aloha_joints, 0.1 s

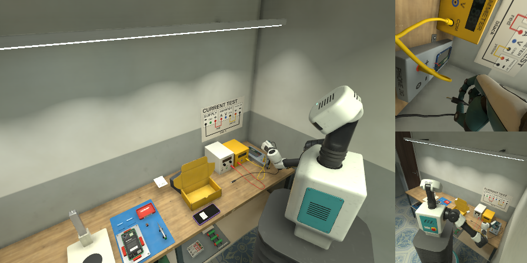R joints -25 53 80 -41 -53 45, 294 -710 134, -19 -93 -32, 97 -22 7, 0, tips 18 35 107, 22 54 108, 6 45 62, -10 43 55, -22 42 51. Torso joints 426. Base. Camera 57 614 999, 49 -72 -50, -84 -54 -4
[-0.444, 0.923, 1.396, -0.717, -0.927, 0.782, 0.00, 0.018, 0.035, 0.107, 0.022, 0.054, 0.108, 0.006, 0.045, 0.062, -0.010, 0.043, 0.055, -0.022, 0.042, 0.051, 0.426, 0.000, 0.000, 0.000]

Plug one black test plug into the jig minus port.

[-0.363, 0.845, 1.298, -0.806, -0.870, 0.751, 0.00, 0.019, 0.044, 0.102, 0.021, 0.045, 0.102, 0.006, 0.044, 0.063, -0.010, 0.043, 0.055, -0.021, 0.041, 0.051, 0.426, 0.000, 0.000, 0.000]
